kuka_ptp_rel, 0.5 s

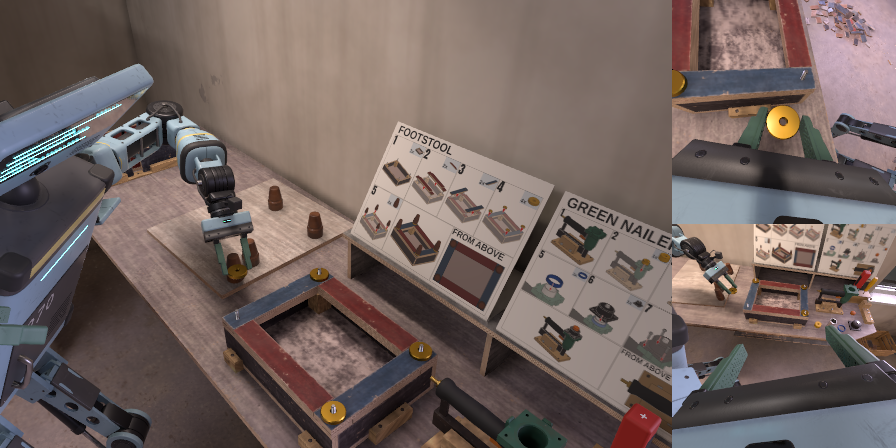R joints 58 78 40 134 -55 90 -3, 293 -303 464, 59 59 -56, 80 -53 28, 110. L joints 127 80 -109 136 -88 42 -12, 407 221 157, 29 -58 -76, -89 -45 0, 45. Torso joints 402. Base. Camera 725 -757 923, -7 84 -54, 100 8 -1

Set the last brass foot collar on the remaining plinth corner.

R: PTP_REL {A1 0.01, A2 0.02, A3 -0.01, A4 0.05, A5 0.01, A6 -0.03, A7 0.04}
L: PTP_REL {A1 -2.25, A2 -11.01, A3 1.19, A4 -1.44, A5 -3.12, A6 -2.55, A7 4.83}
L: GRIP(37.1)
